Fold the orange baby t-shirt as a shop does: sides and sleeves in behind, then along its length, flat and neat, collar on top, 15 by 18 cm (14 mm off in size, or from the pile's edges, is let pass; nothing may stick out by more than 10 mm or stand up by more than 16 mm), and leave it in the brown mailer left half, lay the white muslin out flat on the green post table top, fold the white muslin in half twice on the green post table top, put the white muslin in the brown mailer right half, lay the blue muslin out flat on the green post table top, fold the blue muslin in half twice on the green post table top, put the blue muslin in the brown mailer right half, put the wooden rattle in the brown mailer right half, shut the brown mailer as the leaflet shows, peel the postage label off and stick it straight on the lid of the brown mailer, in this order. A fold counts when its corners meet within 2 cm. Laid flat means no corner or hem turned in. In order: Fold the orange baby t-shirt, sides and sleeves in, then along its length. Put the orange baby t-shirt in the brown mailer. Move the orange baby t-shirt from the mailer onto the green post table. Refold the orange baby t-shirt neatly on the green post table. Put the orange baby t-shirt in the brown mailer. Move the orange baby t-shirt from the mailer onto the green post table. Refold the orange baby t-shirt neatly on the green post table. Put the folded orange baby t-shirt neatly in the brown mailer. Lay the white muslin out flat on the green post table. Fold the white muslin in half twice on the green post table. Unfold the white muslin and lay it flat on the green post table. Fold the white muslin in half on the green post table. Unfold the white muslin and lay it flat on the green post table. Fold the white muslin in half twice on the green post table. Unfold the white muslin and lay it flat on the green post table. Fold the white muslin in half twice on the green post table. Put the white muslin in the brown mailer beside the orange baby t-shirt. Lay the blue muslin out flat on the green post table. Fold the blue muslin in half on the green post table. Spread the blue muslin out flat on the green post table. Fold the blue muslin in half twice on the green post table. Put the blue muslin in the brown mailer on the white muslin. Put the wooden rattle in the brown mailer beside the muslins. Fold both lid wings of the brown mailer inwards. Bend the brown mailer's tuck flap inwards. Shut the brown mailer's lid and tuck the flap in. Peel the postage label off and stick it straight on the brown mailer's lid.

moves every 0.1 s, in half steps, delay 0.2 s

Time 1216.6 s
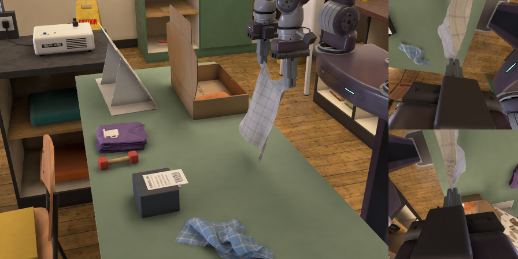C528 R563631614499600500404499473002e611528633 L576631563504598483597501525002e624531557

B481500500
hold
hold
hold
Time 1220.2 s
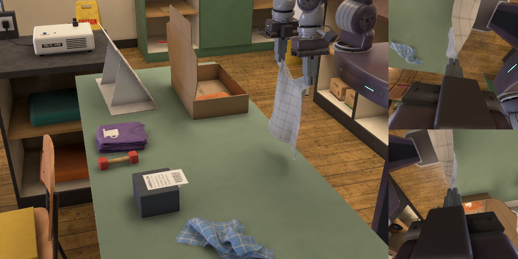C528 R571632616500600500404500474002e619528635 L584631565504598483597500525002e633531560

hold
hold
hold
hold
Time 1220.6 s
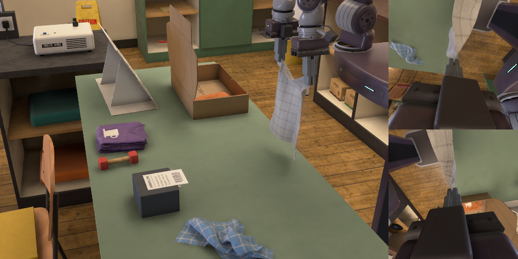C528 R571632616500600500404500474002e619528635 L584631565504598483597500525002e633531560

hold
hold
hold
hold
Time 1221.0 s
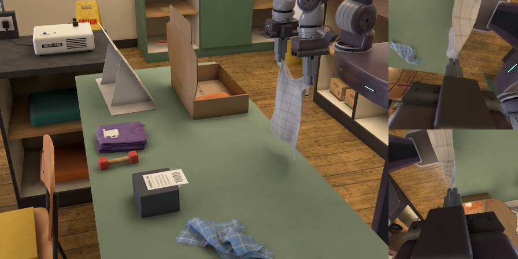C528 R571632616500600500404500474002e619528635 L584631565504598483597500525002e633531560

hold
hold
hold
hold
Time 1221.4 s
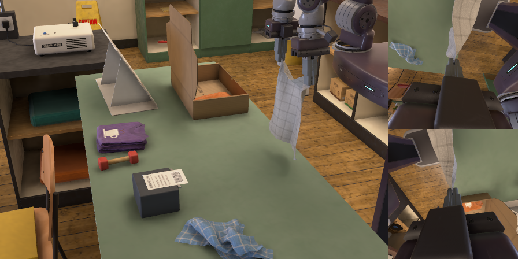C528 R571632616500600500404500474002e619528635 L584631565504598483597500525002e633531560

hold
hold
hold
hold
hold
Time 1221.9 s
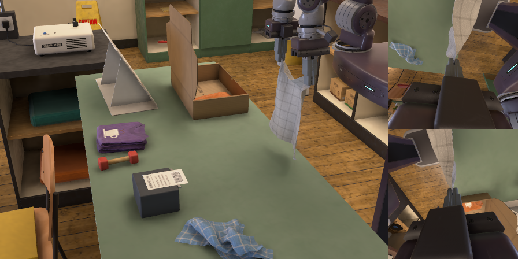C528 R571632616500600500404500474002e619528635 L584631565504598483597500525002e633531560

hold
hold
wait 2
R507500493 L508500490
R513504483 L514504477
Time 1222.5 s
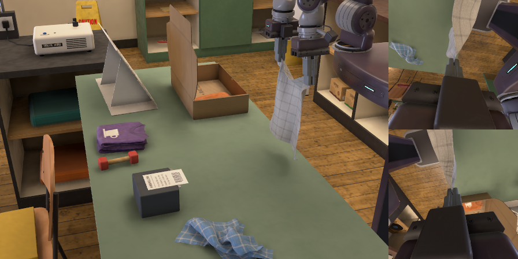C528 R571632616500600500404500474002e619528635 L584631565504598483597500525002e633531560

R520506474 L520506464
R522506467 L522508457
R521510472 L521510461
R514518479 L514516469
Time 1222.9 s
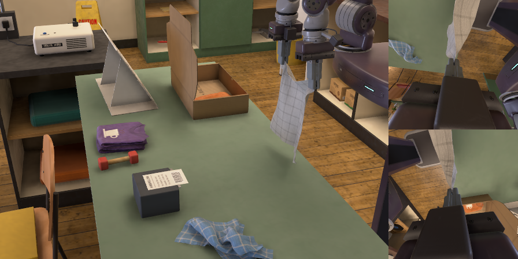C528 R574633611500600500404500474002e620529634 L588633558504599483597500525002e635531557

R499530486 L500530480
R484542491 L484544489
R472548493 L474548491
R468546494 L472546491
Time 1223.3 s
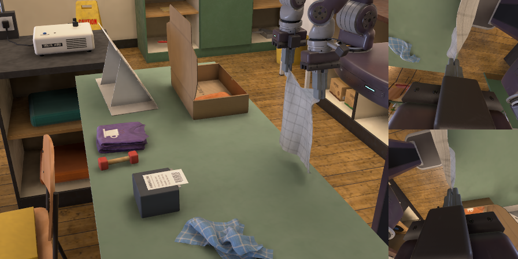C528 R574640607500600500404500474002e614531630 L588640553504598483597500525002e631533556

R468542492 L468542492
R468538490 L466536490
R464534491 L464534491
R461534489 L462534491
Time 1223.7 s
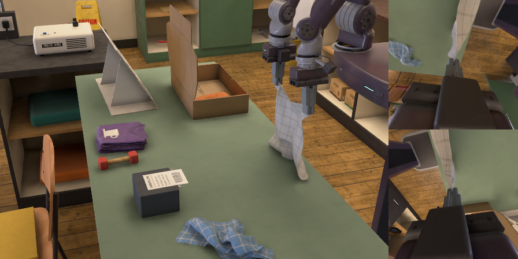C528 R567650605500600500404501474002e603537625 L580650550505598483597499525002e620539556

R459534489 L462536491
R459534489 L462536491
R463536489 L462536491
R466536490 L464536491
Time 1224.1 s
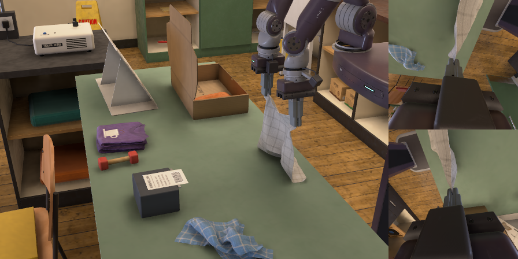C528 R557658603500600500404501474002e594545621 L571658548505598483597499525002e610547556

R464536491499500504500 L466536490
R464536491 L466536490499500504500
R466536490 L464536491
R464536491 L464538493
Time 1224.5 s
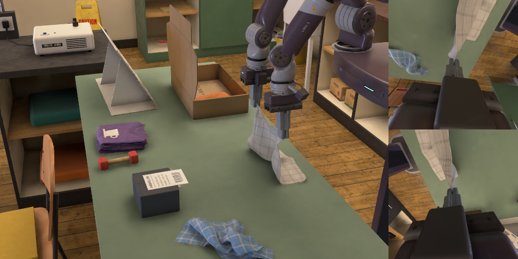C528 R549667600499600500404499473002e586553618 L563666546504598483597500525002e602555555

R464536491 L464538493
R464538491 L464536491
R464538491498500502500 L466536490501500504500
R466536490499500504500 L466536490
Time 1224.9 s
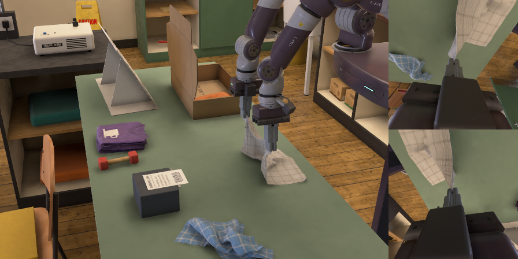C528 R541676598499600500404499473002e579562616 L554675544504598482597501525002e595564553

R466536490 L464536491
R464536491 L464538493498500502500
R464536491 L464538493
R464538491498500502500 L464536491
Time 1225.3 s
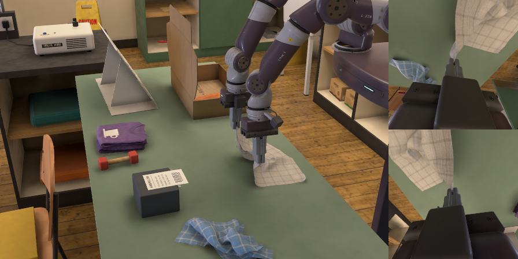C528 R533684596498600500404498473002e573572614 L546684542503598482597502525002e589575552

R463536489499500504500 L464536491501500504500
R466536490 L466536490
R463534489 L462534491499502504500
R461532489499500504500 L462532491
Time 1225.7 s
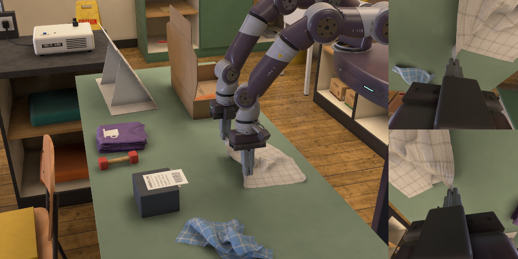C528 R524693594497600499404497473002e569584613 L537693539502598483597503525002e585587551

R462528491 L464530491499500504500
R468526492 L468526492
R474520493 L472520493
R480512494499502504500 L481514495
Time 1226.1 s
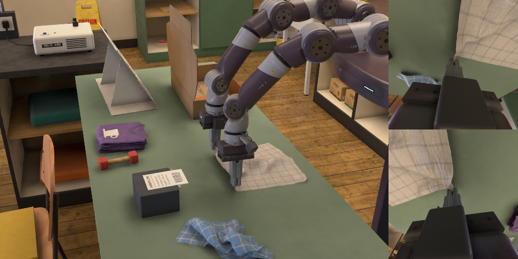C528 R516700591496600499404496473002e566596612 L529700537501598482597504525002e582599550

R491506496 L491506498
hold
R502498502 L502496500500500502500
hold
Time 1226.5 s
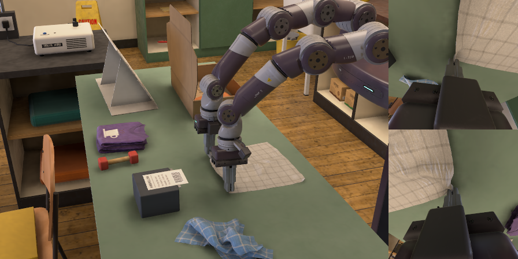C528 R513702590494600499404494474002e565600612 L526702537500598482597505525002e582604549

hold
R499500506 L502500502
R498502513 L502500502502500502500
R499502514 L500500502
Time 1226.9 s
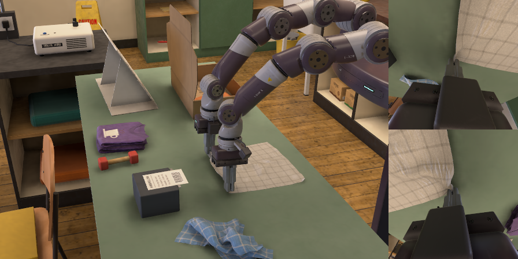C528 R513702591495600499404494474002e565600612 L526702537499598482597505525002e582604549

R499502514 L500500502502500502500
R497504515 L502502502502500502500
R496504513500498500510 L502500502502500502510
R495502507500498500509 L498500500
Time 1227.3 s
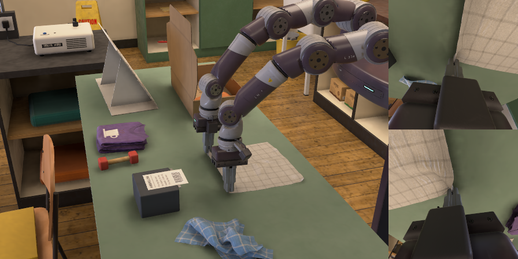C528 R512703594495600499404494474002e564600614 L526703537498599484597506525002e582604549

R494500501500500500510 L496498499502500500515
R493496497 L493498497
R493496497500500500520 L491496498500500500511
R493496497 L493496497
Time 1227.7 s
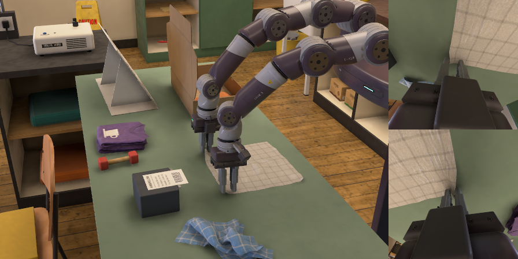C528 R510703595495600498404495473022e564602615 L524703537498599485597505525022e582606548

R489494498500500502511 L491494498500502502511
R491496498 L491496498
R491492498 L491494498
R496480499 L496480499502500502500
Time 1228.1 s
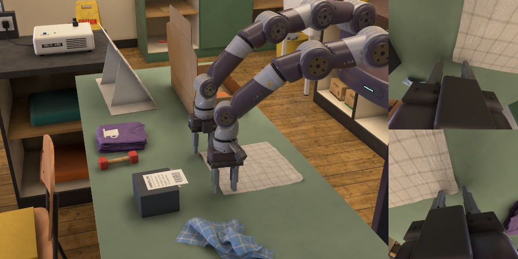C528 R508703594495600499404495473044e563605615 L522702536498599485597505525044e582608548

R502468500 L502468500504500501500
R504454501 L506454501506500501500
R509444502 L509444502509500502497
R523436506500500498500 L522436506509500502500
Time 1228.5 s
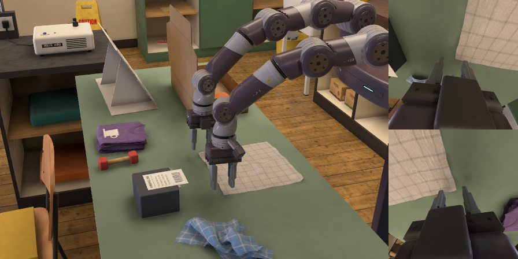C528 R507697594494600499404494473044e564599615 L521696536497599488597505525044e582602547

R541434511502500498497 L539434511508500500500
R556440516502500498500 L556438518510500498500
R567450520 L567448522510500498500
R569468522501500496500 L569468522508500499500
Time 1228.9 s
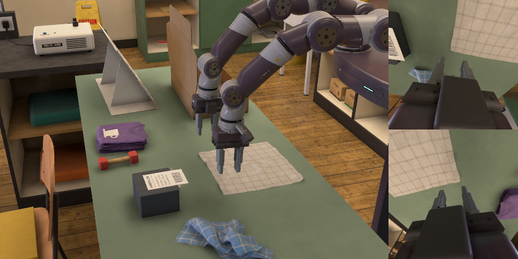C528 R514683596495600499404495473041e567581616 L529683538496600495597505525041e586582546

R569488520 L569488522506500497497
R571500519501500496500 L572498523503500495500
R573502521501500494497 L573502523501500496500
R571502519 L571504521501500496500
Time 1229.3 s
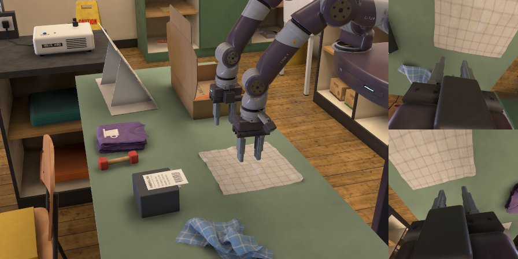C528 R529680600496600499404496473041e573569617 L544679543497600499597503525038e592570547

R564502516501500496500 L565502520501500496500
R552502515 L550502517
R539502511 L537502511
R521500504 L522502506
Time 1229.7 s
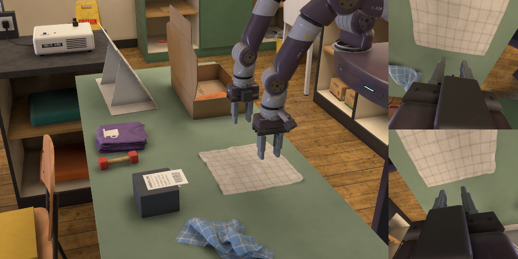C528 R543680604499600500404499473038e578564618 L557680547498600500597502525038e596564549

R506500501 L507498503500500498500
L502498500
R502498502
R504498501
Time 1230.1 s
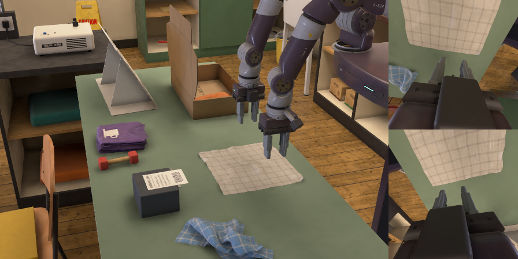C528 R545681604499600500404499473038e578563618 L560680548500600499597501525038e596564550

R509502502 L509502502
R515508505 L520508506
R524512508500498502500 L528514509
R530516509 L537516511500500502500
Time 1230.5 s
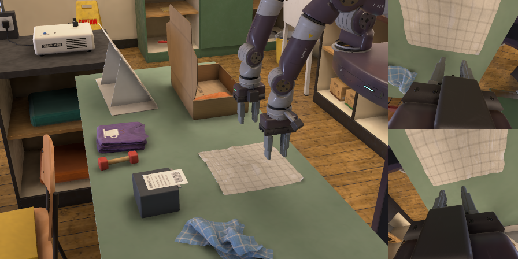C528 R547682605500600500404500473038e578563618 L561681549500600499597501525038e596564550

R537518511498498502500 L543518514
R541520513498496502500 L550520515498498502500
R541520513 L550520515
R541520513500496502500 L550520515500500502500
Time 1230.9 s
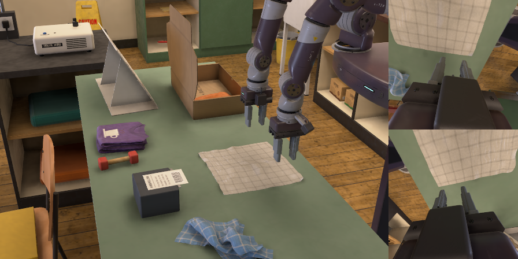C528 R554686607498600499404498471038e579564618 L570686551498600499597502526038e598564552

R539520513 L546522516500500502500
R534522510498498502500 L543524512
R530526509 L536526509
R524526508500496500500 L528528509500500502500
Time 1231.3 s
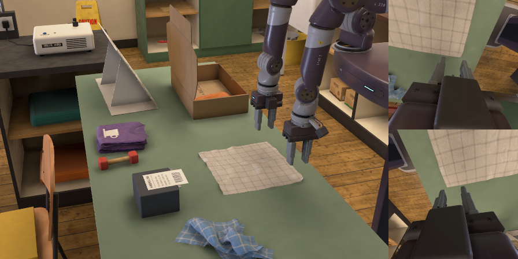C528 R562691610496600499405496469038e580566617 L580691555497600499596503526038e598567555

R515528505500496502500 L520530506498498502500
R509532502 L511532502498498502500
R505534503 L506534501
R502534502 L504534501
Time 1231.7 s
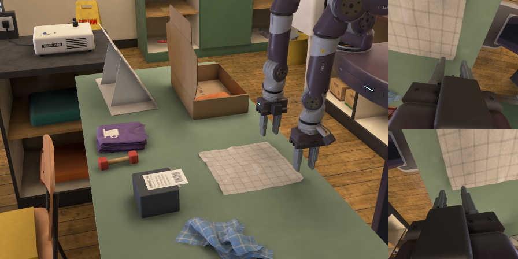C528 R566698611496600498406496467038e580573617 L584698556496600499596504527038e602574556

R502530500 L502530500
R502522500 L502522500
L502510500
R502500500
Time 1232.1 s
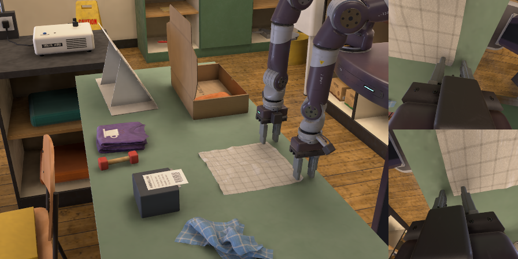C528 R566706611496600499406496467038e581580618 L584705556496600499596504527038e602580556

hold
hold
hold
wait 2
L500498502
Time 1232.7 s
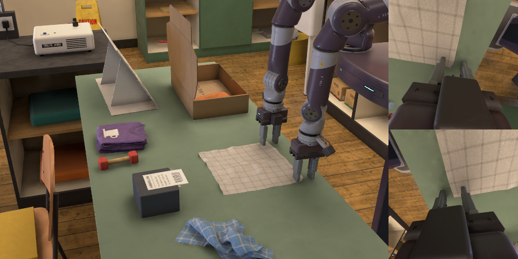C528 R566706611496600499406495467038e582580618 L584706556496600499596505527038e602581556

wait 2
L502498500
hold
R502500500
R504502499 L504502501
R504504499
R502502500 L502502500
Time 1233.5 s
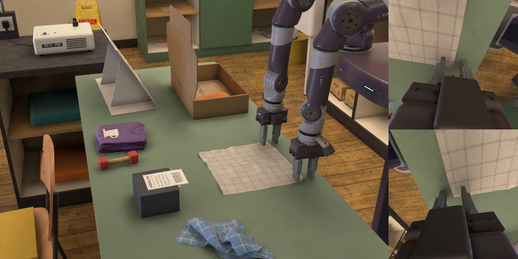C528 R566706611496600499406495467038e582581618 L584706556496600499596505527038e602581556

R502502500 L502502500
hold
R500504500500500500496 L502502500500500500495
R498502498 L498502498
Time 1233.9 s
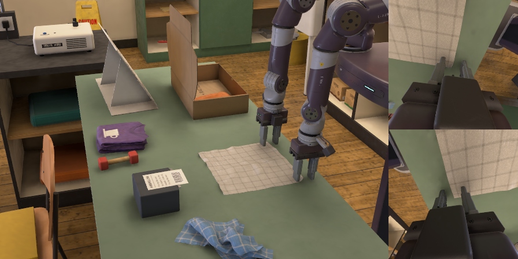C528 R566706611496600499406495467037e582581617 L584706556496600499596504527038e602581556

R493502497498500502494 L493502497500500502495
R491500496 L491502498
R491500498500500500495 L493502497498500500495
R491502498 L491500496
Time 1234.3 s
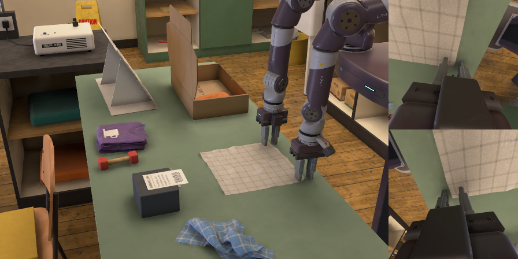C528 R566706611496600498406496467028e580581617 L584706556496600499596505527028e600581556

R493502497500500502495 L493500495500500500494
R493500497 L493500497
R496500499500500500494 L494500499500500500495
R498502498 L496502499
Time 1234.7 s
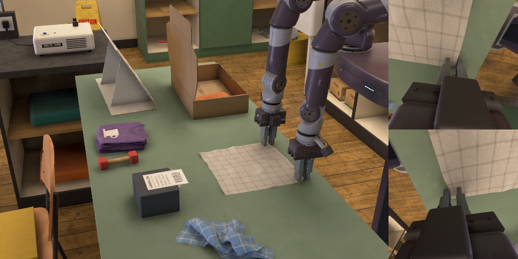C528 R564706610495600499406495467019e581581617 L583706555496600499596504527018e599581555

R496502499500500500495 L496502499500500500495
R496502499 L496502499
R496502499500500500495 L495502497500500500495
R495500497 L495502497500500500495
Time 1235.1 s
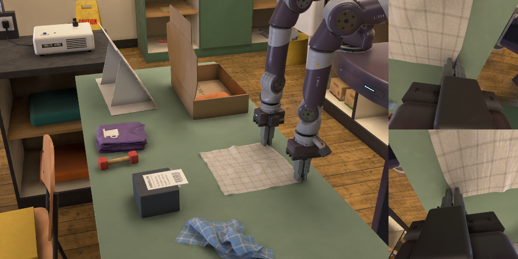C528 R563706610496600499406495467008e579581617 L581706555496600499596504527010e598581555

R496502499
L500504498
L500504500
L500504500500500500490
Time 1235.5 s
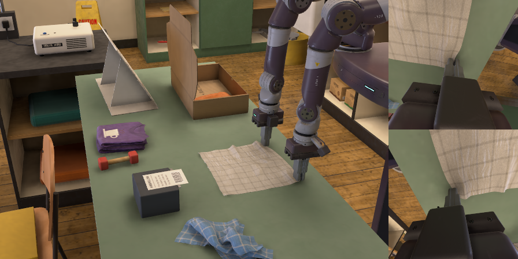C528 R562706609496600499406495467000e579581617 L580705555495600499596505527005e598580555

hold
hold
hold
R502496500500500500506
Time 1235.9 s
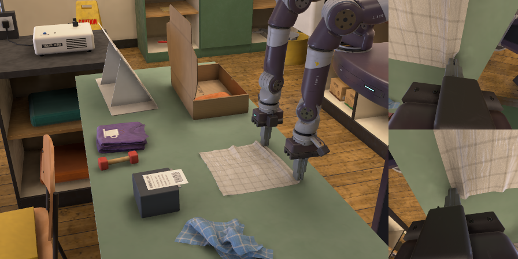C528 R562706609496600499406495467000e579581617 L580705555495600499596505527002e598580555

R502492500500500500508
R502486500
R504480501500500500511
R506478501
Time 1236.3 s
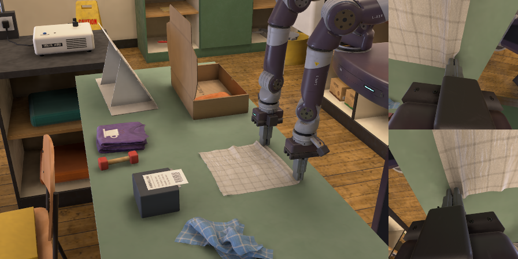C528 R562705609496600499406495467006e579580617 L580705555495600499596505527002e598580555

R511482502500500500514
R513484504
R515488505500500500507
R515490503
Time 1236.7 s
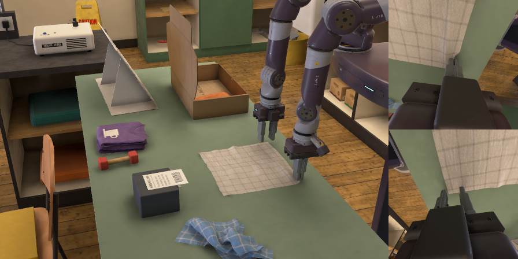C528 R564701610496600498406495467031e580576617 L580705555495600499596505527002e598580555

R513494502
R506496501
hold
hold
